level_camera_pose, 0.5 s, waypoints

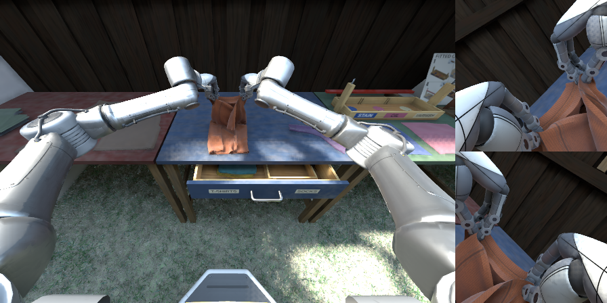R 74 316 647, -13 94 32, -34 -35 87, 0, tips 19 51 130, 21 64 135, 7 59 134, -11 57 131. L -65 317 645, 13 94 32, -35 35 -87, 0, tips 19 -52 131, 27 -61 136, 7 -58 135, -11 -53 131. Base. Head 0 45. Camera 1302, 0 71 70, 100 0 0
R518579412487594532466465587000t500500500i500500500m500500500r500500500 L484579411513594532465535413000t500500500i500500500m500500500r500500500 B500500500 E500500

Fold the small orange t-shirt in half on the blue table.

R518588398483589542467454583000t503527484i501475489m499491495 L484588397517589542466545418000t503472483i493525488m499511494 E499500
